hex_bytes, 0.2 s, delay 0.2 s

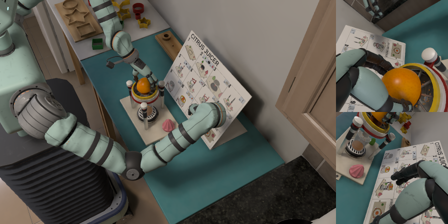R 87 966 657, 0 100 0, -21 0 98, 81, tips 12 -8 104, 18 86 105, 3 86 105. L -99 979 853, 1 100 0, -91 1 42, 51, tips 12 -8 104, 17 -71 105, 3 -72 105. Base. Camera 1999, -1 81 59, 100 1 0

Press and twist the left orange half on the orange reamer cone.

8008008008008008000008008008008008008008008008008008008007F97FAD698C1800800800800800800800800800800800800
